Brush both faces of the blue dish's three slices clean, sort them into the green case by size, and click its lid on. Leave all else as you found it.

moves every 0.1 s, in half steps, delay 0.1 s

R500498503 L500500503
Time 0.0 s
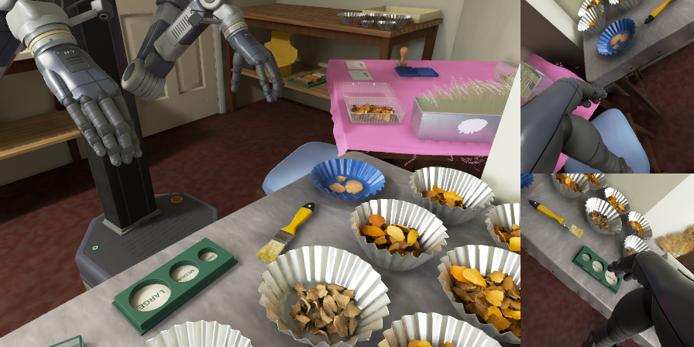C530 R443557375500600500579500438096t515488623i521606624m504606625r487607622l472604602e364556398 L495569467500600500421500562096t515512623i521394624m504394625r487393622l472396602e420569495

Rm500498500
Ri498500500m500481499r500489501l500498501
Ri496500500m500456485r500458494l502476507
Ri495500500m502445462r502437467l506446496
Rm502460457r503450448l507440468
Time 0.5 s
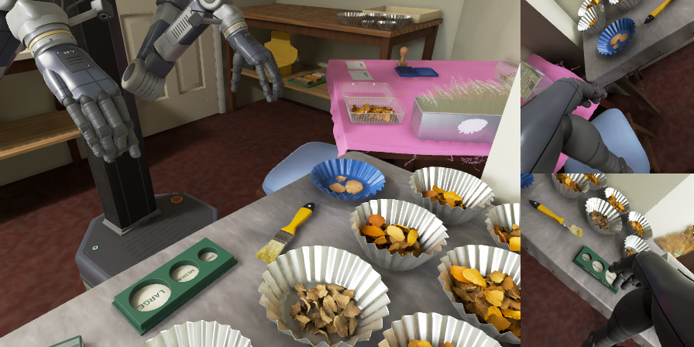C530 R443557375500600500579500438075t515488623i517605624m505552599r488549602l476562605e364556398 L495569467500600500421500562096t515512623i521394624m504394625r487393622l472396602e420569495

Ri498500500m502483470l505462455
Rl501489465
Rm500499494l500500486
Rm500500495r500501495l500501494
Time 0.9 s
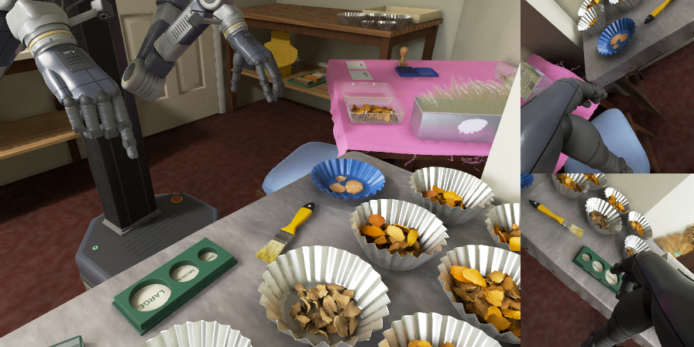C530 R443557375500600500579500438071t515488623i515605624m506543578r490539571l478538563e364556398 L495569467500600500421500562096t515512623i521394624m504394625r487393622l472396602e420569495

Lm500502500
Li498500500m500519499r500511501l500502501
Li496500500m500544485r500542494l502524507
Li495500500m501555462r502563467l506554496
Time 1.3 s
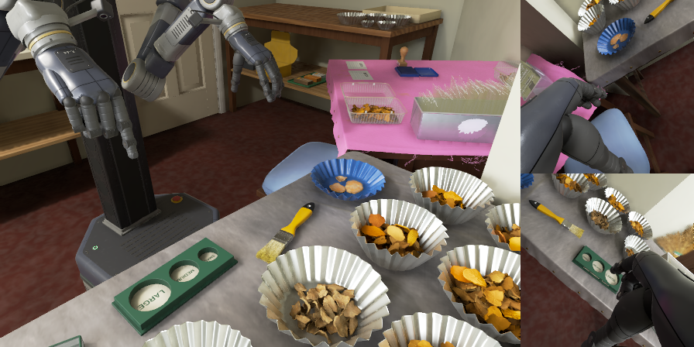C530 R443557375500600500579500438072t515488623i515606624m506544574r490540566l478539560e364556398 L495569467500600500421500562085t515512623i518395624m504429617r487424620l473412608e420569495

Lm502540457r503550448l507561468
Li498500500m502517470l505538455
Lm501504488l501511465
Lm500501494l500500486
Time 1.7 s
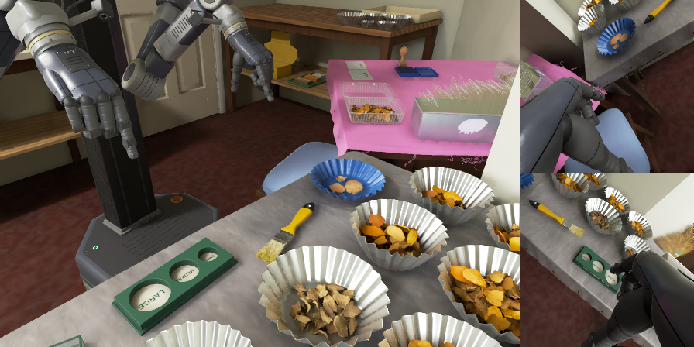C530 R443557375500600500579500438072t515488623i515606624m506544574r490540566l478539560e364556398 L495569467500600500421500562071t515512623i516395624m506456579r490461571l479463566e420569495

Lm500500495r500500498l501500496
Lr500499496l501499497 B504498501
Ll500499497 B514493504
Lr500500498l500499498 B527486508
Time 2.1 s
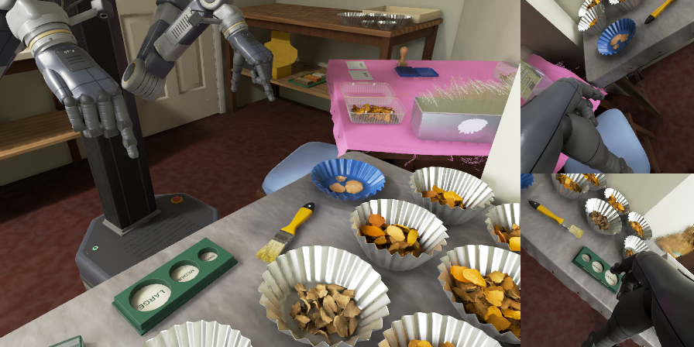C530 R445556373500600500579500439072t515488623i515605624m506544574r490540566l479539560e366556395 L496569466500600500421500561072t515512623i515394624m506456574r490460567l479461560e421569493

L504502495r500500499 B539479511
B547475513
B550474514
B548475513
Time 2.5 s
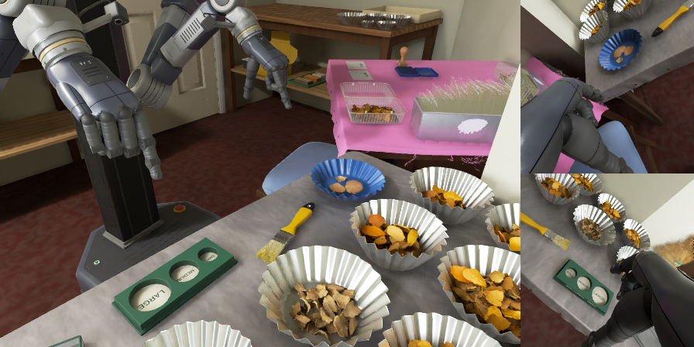C530 R460557354500600501581500442072t515488623i515606624m506544574r490540566l479539560e379556374 L507569449500600501419500558072t515512623i515394624m506456574r490460566l479461560e431569474

B543478512
B534482510
B522488506
hold
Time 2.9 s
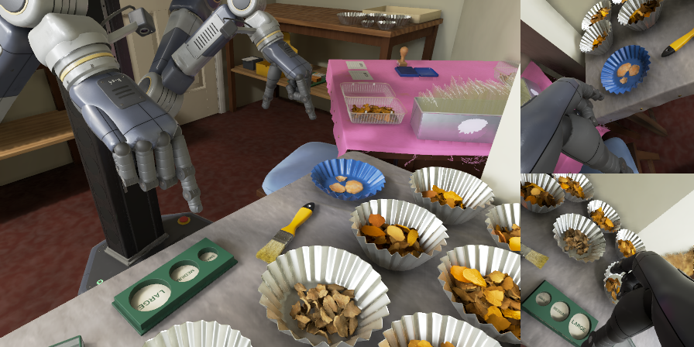C530 R472557340500600501583501444072t515488623i515606624m506544574r490540566l479539560e390556357 L516569436500600501417499556072t515512623i515394624m506456574r490460566l479461560e440569459

hold
hold
hold
hold
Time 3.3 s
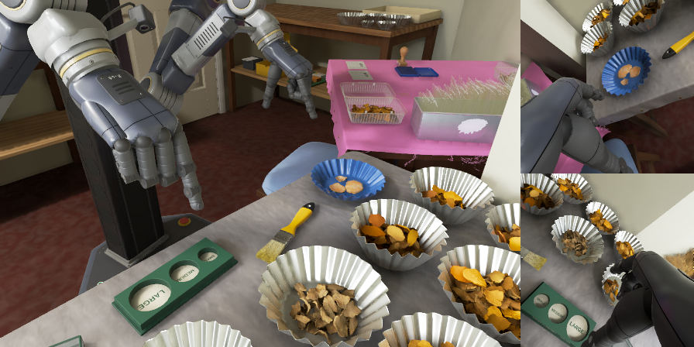C530 R471556341500600500583500444072t515488623i515606624m506544574r490540566l478539560e390556358 L515569438500600500417500556072t515512623i515394624m506456574r490460566l479461560e439569459

hold
hold
hold
hold
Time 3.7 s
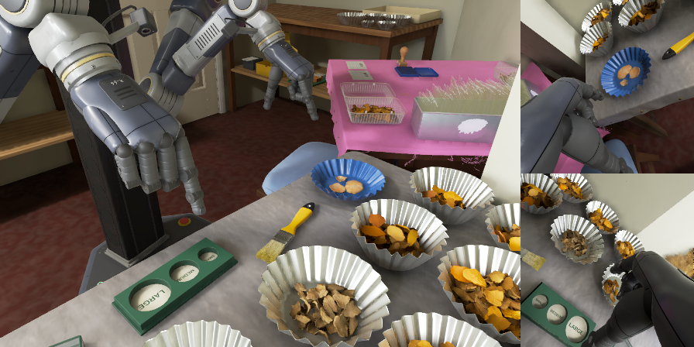C530 R471557340500600500583500444072t515488623i515606624m506544574r490540566l478539560e390556358 L516569437500600500417500556072t515512623i515394624m506456574r490460566l479461560e440569459

hold
hold
L501498502
L502492499497500500500
L505484496493498498500e510502497
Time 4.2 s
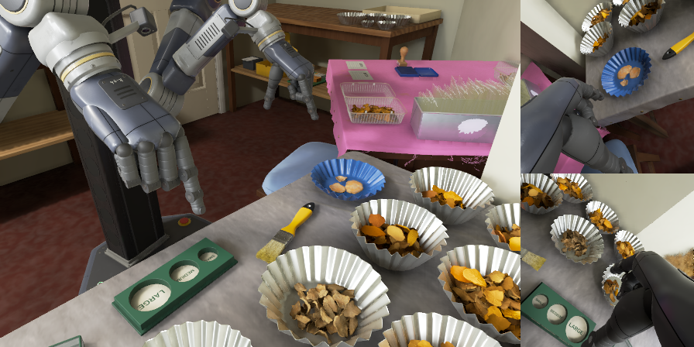C530 R471557340500600500583500444072t515488623i515606624m506544574r490540566l478539560e390556358 L516568436500600499417501556072t515512623i515394624m506456574r490460566l479461560e440568458

L508476491489496496500e518504497
L512470489486496495500e521502495
L513462488485496493500e526500491
L514454485482496493500e531502492
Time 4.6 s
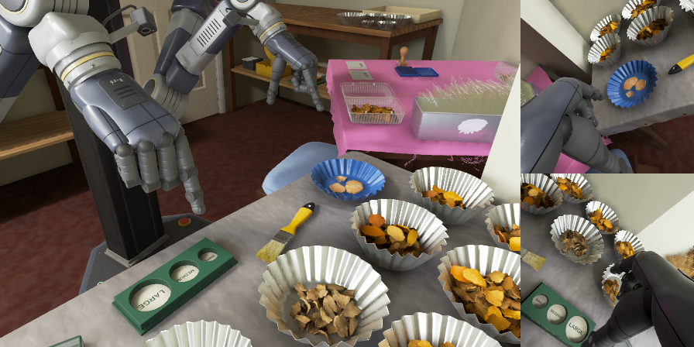C530 R471557340500600500583500444072t515488623i515606624m506544574r490540566l478539560e390556358 L519562433504599491416508553072t515512623i515394624m506456574r490460566l479461560e444569457

L514448485480496493500e538502492
L514444485480496493500e541502492
L515440484478496491500e547502493
L514434485477498489500e554504495
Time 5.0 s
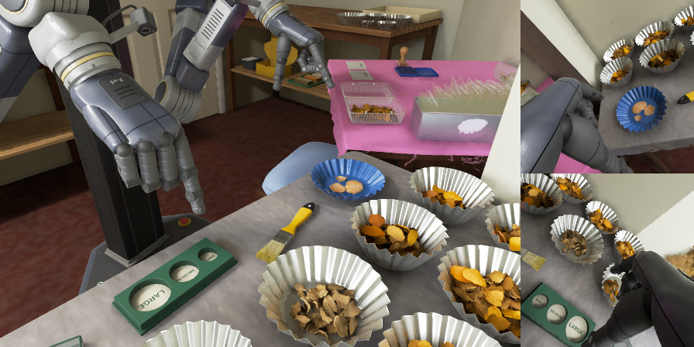C530 R471557340500600500583500444072t515488623i515606624m506544574r490540566l478539560e390556358 L522549429511596476415521548072t515512623i515394624m506456574r490460566l479461560e453569455

L509432486477498489500e556504498
L505432486479500488500e558502502
L502436489481502487500e561504505
L498440491481502487500e564504510
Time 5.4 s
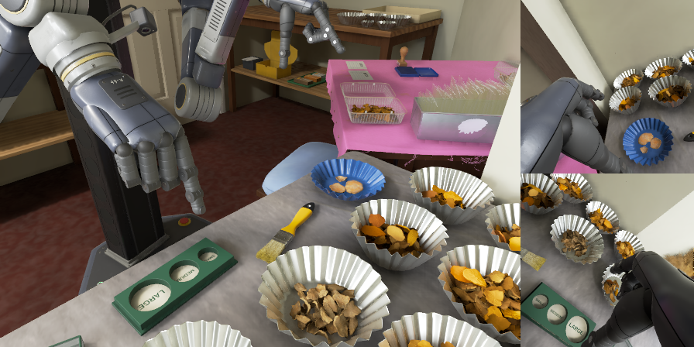C530 R471557340500600500583500444072t515488623i515606624m506544574r490540566l478539560e390556358 L524533424520589460418538543072t515512623i515394624m506456574r490460566l479461560e467569455

L491444492483502487500e568504515
L487452492487504489500e570502521
L485462493490506490500e569500526
L481474494494506492500e568500532
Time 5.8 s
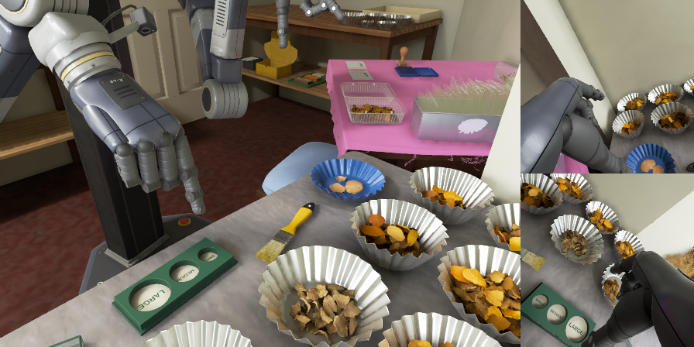C530 R471557340500600500583500444072t515488623i515606624m506544574r490540566l479539560e390556358 L522523422526584452423548542072t515512623i515394624m506456574r490460566l479461560e482570460

L479486495497508492500e566500536
L479498495501508494500e562500541
L481508494505508496500e563496545
L482518493509508498500e561494549
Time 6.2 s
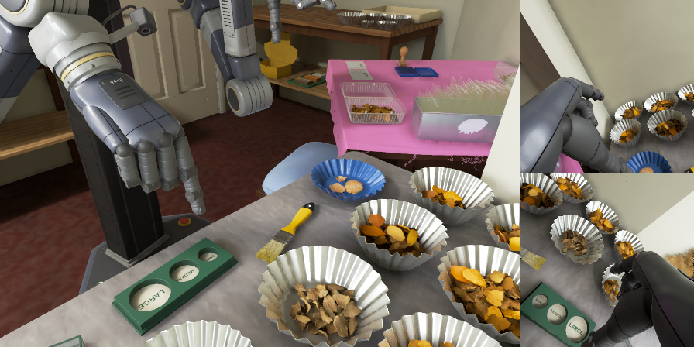C530 R471557340500600500583500444072t515488623i515606624m506544574r490540566l478539560e390556358 L518523420527583452427551546072t515512623i515394624m506456574r490460566l479461560e496569468

L485528493512508499500e559492553
L491536494514508502500e556488556
L494546499516506505500e553486558
L496554505520504507500e548486559
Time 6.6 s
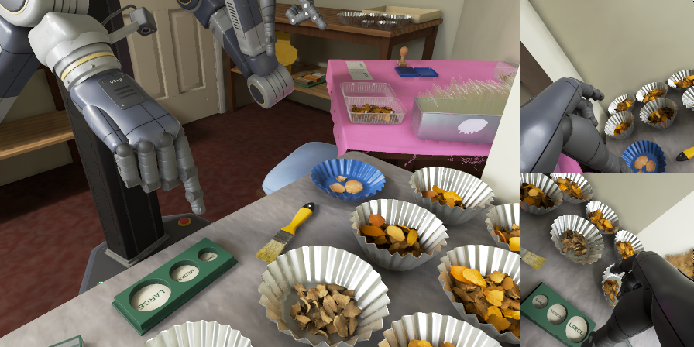C530 R471557340500600500583500444072t515488623i515606624m506544574r490540566l478539560e390556358 L516533419523589461429543556072t515512623i515394624m506456574r490460566l479461560e508567480

L500562510522502509500e541486559
L502566516521500512500e535486561
L502568523522498513500e529486560
L503566528522496513500e524486557
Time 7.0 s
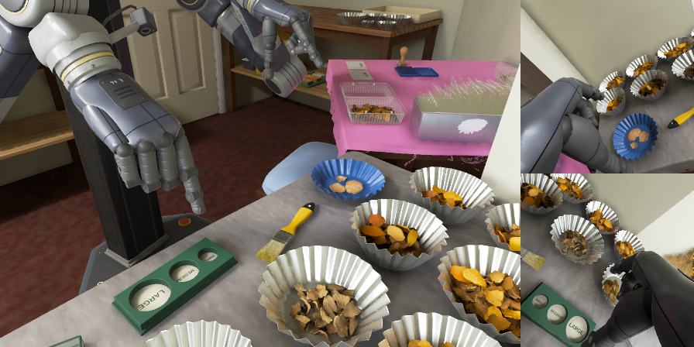C530 R471557340500600500583500444072t515488623i515606624m506544574r490540566l478539560e390556358 L516546422516596475426528561072t515512623i515394624m506456574r490460566l479461560e516564494

L504564532521494515500e519488553
L503560535518492514500e516490548
L501554534517492513500e512490543
L501548532516494511500e508490538
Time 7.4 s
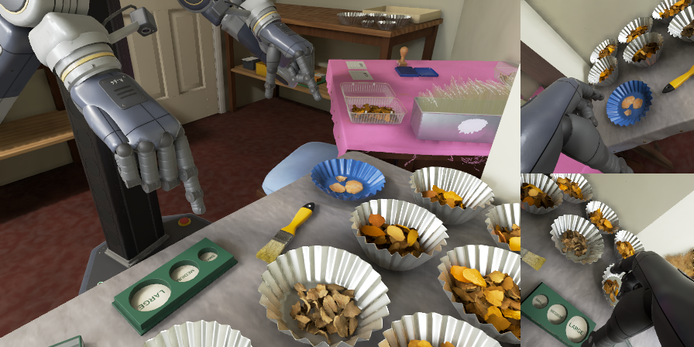C530 R471557340500600500583500444072t515488623i515606624m506544574r490540566l478539560e390556358 L516560430507599490420512559072t515512623i515394624m506456574r490460566l479461560e520562505

L500540530514494509500e505492531
L499532526512494509500e505492524
L500524520509496508500e503494518
L501514514506496505500e501496512
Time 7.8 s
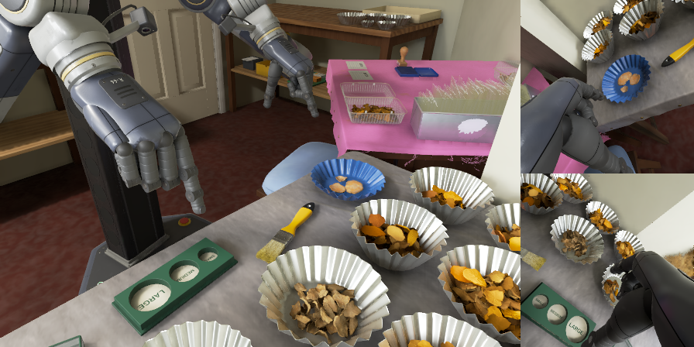C530 R471557340500600500583500444072t515488623i515606624m506544574r490540566l478539560e390556358 L516568436501600499417501556072t515512623i515394624m506456574r490460566l479461560e521560511

L499506508e502498506
hold
hold
hold
hold
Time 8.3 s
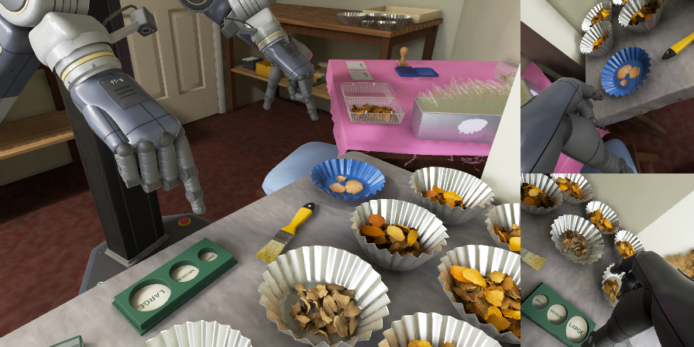C530 R471557340500600500583500444072t515488623i515606624m506544574r490540566l478539560e390556358 L516569437500600500417500556072t515512623i515394624m506456574r490460566l479461560e521560511

hold
hold
L500498503
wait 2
L498504487t500498501i500502501
L498508467t500490502i500510502
L497514442t500488501i500512501
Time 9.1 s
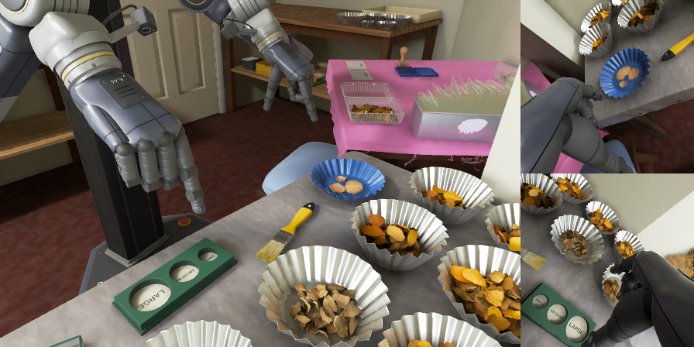C530 R471557341500600500583500444072t515488623i515606624m506544574r490540566l478539560e390556358 L516570432500600501417499556063t515507624i515402626m506456574r490460566l479461560e521560508

L497518422t500487501i500511500
L498522410499498498500i500506498
L498524402i500509488e500482426
L499524401t500499497i501512482e497478425
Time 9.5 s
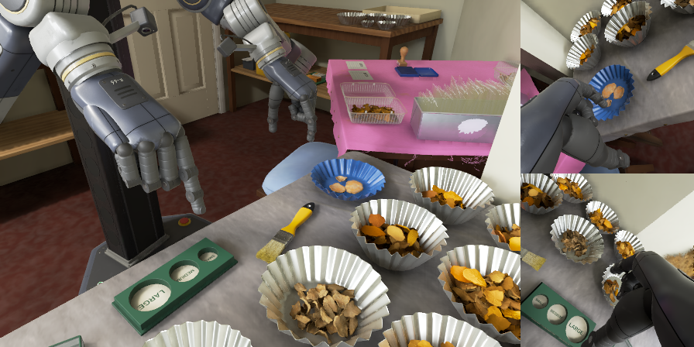C530 R471557340500600500583500444072t515488623i515606624m506544574r490540566l479539560e390556358 L516575414500600501416500555046t515496625i515414623m506456574r490460566l479461560e522557493

L498524402497498500500t500495493i501510485e491482427
L498522402t500490486i501509493e485482426
L498522402497498500500t500490484i500503498e480480425
L498522407t500490488i500505499e477478428
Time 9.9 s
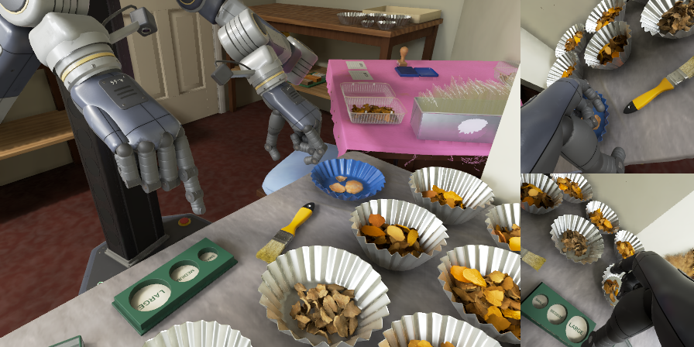C530 R471557340500600500583500444072t515488623i515606624m506544574r490540566l478539560e390556358 L515580392500600501416500554029t516486612i517426608m506456574r490460566l479461560e519552476

L499520414497498500500t501491494i500503500
L500514436t500501501i501504499m500500499r500500499l500500499
L500508460t500499499i500501500m500500499l500499500
L501504482t501497499m500500501l500500501
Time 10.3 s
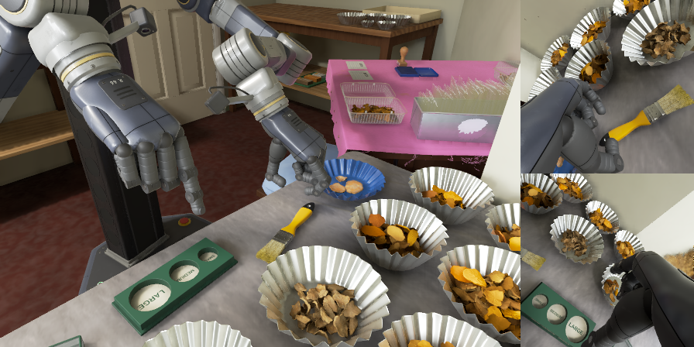C530 R471557340500600500583500444072t515488623i515606624m506544574r490540566l478539560e390556358 L515584377500600500415500553023t516481608i517430607m506456574r490460566l479461559e514549465

Lt500499498i500501500m500500501l500500501
L500498503500500500500t500497499i500503499m500500498r500500499l500500499
L500498503t500499500i500501500m500500499r499500500l500500499
Lt500496500i500502500m500500498r500500499l500500498
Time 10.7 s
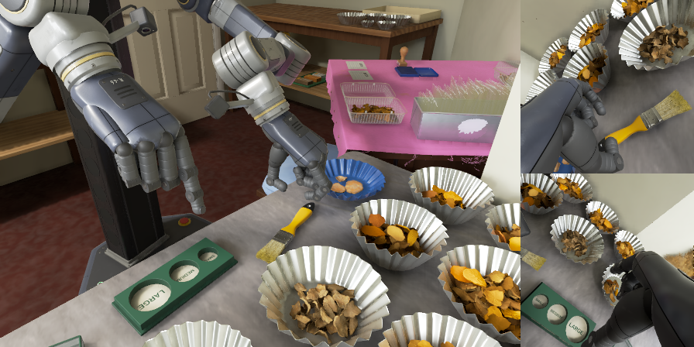C530 R471557340500600500583500444072t515488623i515606624m506544574r490540566l479539560e390556358 L515584376500600500415500553018t516477606i517431607m506456573r490460565l479461559e514549465

L500500503t501499501i500498501m500500501r500500501l500500501
L501512504
L502526506t500501500
L505544506m500500501
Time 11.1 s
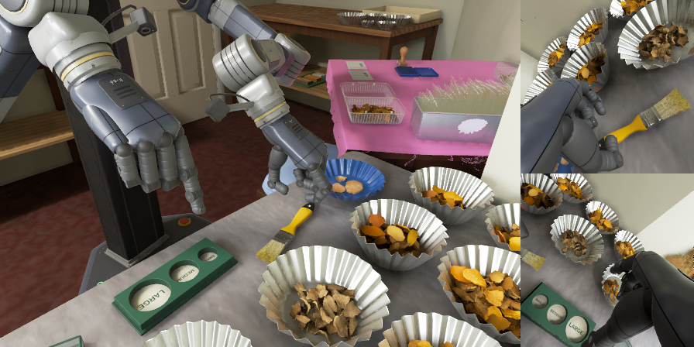C530 R471557340500600500583500444072t515488623i515606624m506544574r490540566l479539560e390556358 L515588376500600500415500553018t517477606i517430608m506456574r490460566l478461560e513550465

L505554506
L504550505
L501540504e499510508
L500530503
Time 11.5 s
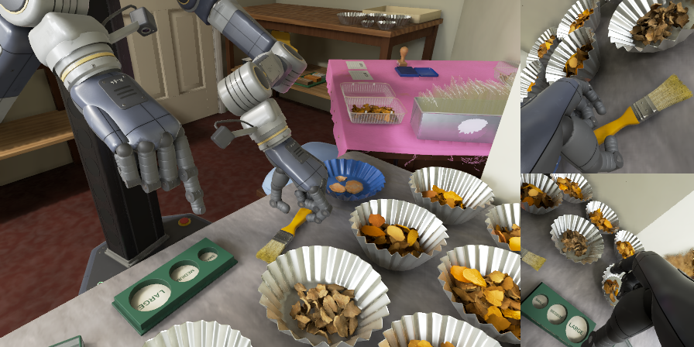C530 R471557340500600500583500444072t515488623i515606624m506544574r490540566l478539560e390556358 L516598377500600500415500553018t517477606i517430608m506457574r490460566l478461560e512554468

L500520503
L500510503
hold
hold
Lt501496500i500503501
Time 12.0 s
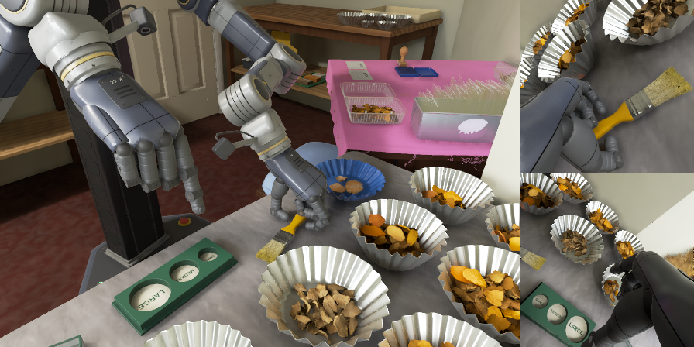C530 R471557340500600500583500444072t515488623i515606624m506544574r490540566l479539560e390556358 L516600377500600500415500553018t517477606i517430607m506457574r490460566l478461560e512555468

Lt501495500i500504501
Li500504501
Li500504500
Lt500498500i500504500
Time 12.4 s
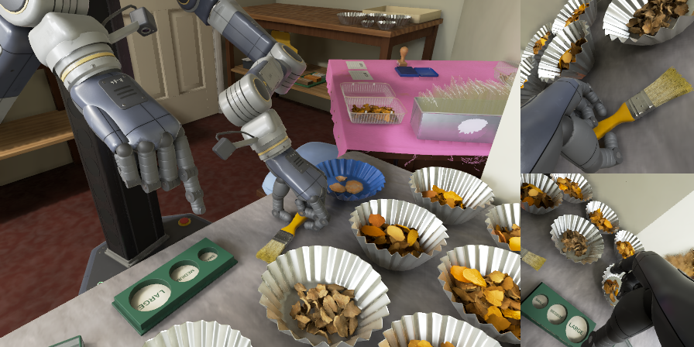C530 R471557340500600500583500444072t515488623i515606624m506544574r490540566l479539560e390556358 L516600377500600500415500553012t518472606i517434607m506457574r490460566l478461560e512555468

Li500504500
Lt500497500i500504501
Lt500497500i500504501
Lt500497500i500504501
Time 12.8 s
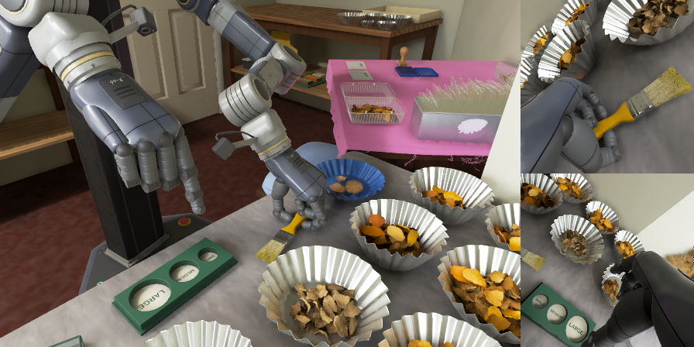C530 R471557340500600500583500444072t515488623i515606624m506544574r490540566l478539560e390556358 L516600377500600500415500553007t517469606i518438607m506457574r490460566l478461560e512555468

Lt500497500i500505500
Lt500501500i500501500
Lt501496497i501505497m500500498r500500498l501500498
Lt501489494i502510494m500500497r500500497
Lt502485493i503513493m500500497r500500497l501500497
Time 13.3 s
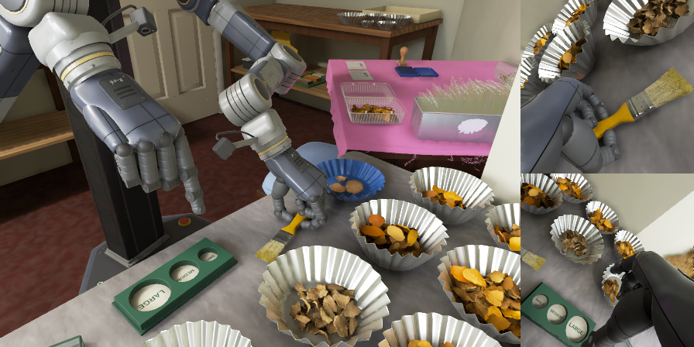C530 R471557340500600500583500444072t515488623i515606624m506544574r490540566l478539560e390556358 L516601377500600500415500553004t518468606i518440607m506457573r490460565l479461559e512555468

Lt501487494m500500497r500500497
Lt501487495i502515492m500500497r500500497l501500497
Lm500500497r500500497
Lt502489496i499513494m500500497r500500497l500500498
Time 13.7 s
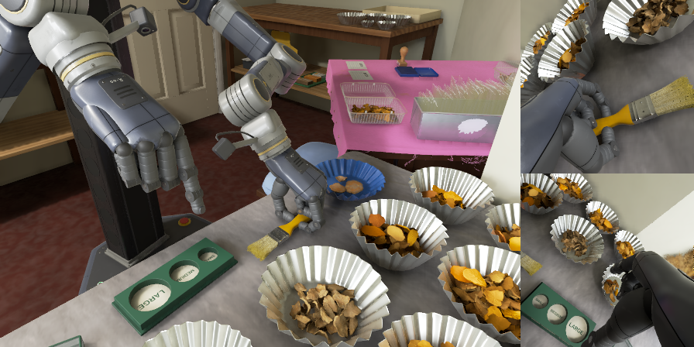C530 R471557340500600500583500444072t515488623i515606624m506544574r490540566l478539560e390556358 L516601377500600500415500553001t517466605i519441607m506456569r490460561l479461556e512555468

Lt503487494i503514493m500500497r500500497l500500498
Lm500500497l500500498
Lm500500497r500499498l500499498
hold
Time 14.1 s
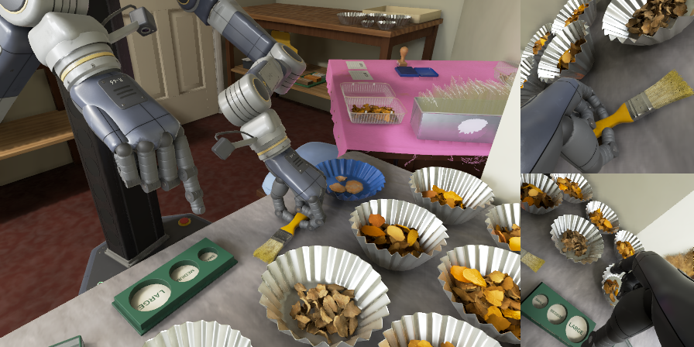C530 R471557340500600500583500444072t515488623i515606624m506544574r490540566l478539560e390556358 L516600377500600500415500553002t517466606i518442607m506456565r491460558l479461553e512555468

L500500503
L500496503m500499499r499499499l500499499
L500490503
L500482503t502491496i502510495m500499499r500499499l500499499
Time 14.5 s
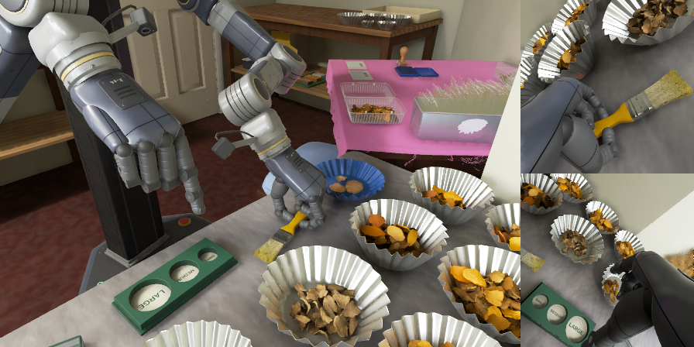C530 R471557340500600500583500444072t515488623i515606624m506544574r490540566l478539560e390556358 L516600377500600500415500553002t517466606i518442607m506456563r490459557l478459552e512555468

L500476503t502495498i501506497m500499499r500499499l500499499
R501498504t500504501i500496501 L500472503r500498499
R511502512500496500500t500512501i500489501 L500466503
R525508524500490500500i500488501 L502460509
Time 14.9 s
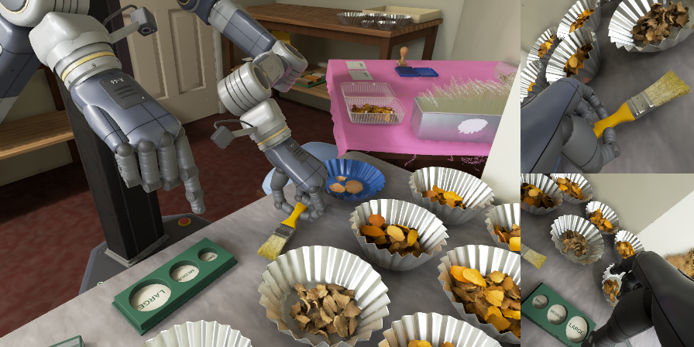C530 R472557341500600500584500445064t515493624i515600625m506544574r490540566l478539560e391556357 L516594377500600500415500553004t518467606i518441608m506455562r490457556l478458551e513553467

R547516540500484500500t500511499i500487495 L507456537497502502500
R564520553500478500500t500510493i500487487 L514456569495504504500e532510561
R572522561499476498500t500513486i500487483 L520458592494502505500t500494497i501507496e533516582
R575526564499474498500t501511484i501490488 L522462601494502505500t501492496i502509495e526522590
